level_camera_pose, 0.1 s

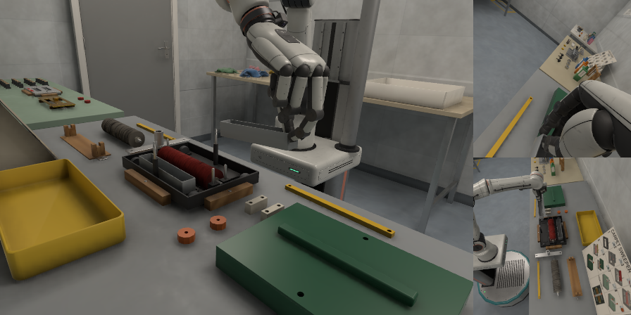R 113 162 584, 2 100 -3, 68 -4 -73, 0, tips 21 58 176, 35 75 178, 7 76 177, -14 60 80, -31 60 72. Camera 1145, 1 35 93, 100 -4 0
R528540396502600497568496427000t500500500i500500500m500500500r500500500l500500500

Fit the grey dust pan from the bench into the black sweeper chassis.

R519536404502600498568497427000t505536483i495483492m500484491l501500500
